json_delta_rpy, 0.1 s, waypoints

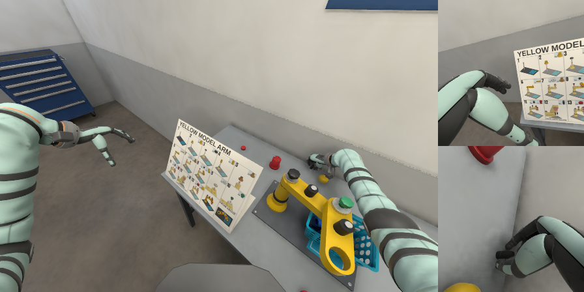R 604 -475 19, 13 -22 -97, 87 50 0, 11, tips 13 23 104, 13 56 106, 5 37 62. L 419 308 309, -3 -42 -91, -100 9 0, 81, tips 13 10 103, 18 -89 104, 3 -90 105. Base. Head 2 40. Camera 115 2 632, 72 2 -70, 3 -100 0

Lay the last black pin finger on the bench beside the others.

{"right": {"position": {"x": -0.2, "y": -0.1, "z": 0.4}, "rotation": {"roll": 0.0, "pitch": 0.5, "yaw": 0.0}, "grip": 0.03, "thumb": {"thumb_x": 0.0, "thumb_y": 5.0, "thumb_z": 0.0}, "index": {"index_x": 0.0, "index_y": -6.0, "index_z": 0.0}, "middle": {"middle_x": -0.1, "middle_y": -0.2, "middle_z": 0.1}}, "left": {"position": {"x": -0.6, "y": 0.1, "z": 0.2}, "rotation": {"roll": 0.1, "pitch": -0.1, "yaw": 0.0}, "index": {"index_x": 0.1, "index_y": 0.0, "index_z": 0.0}}}
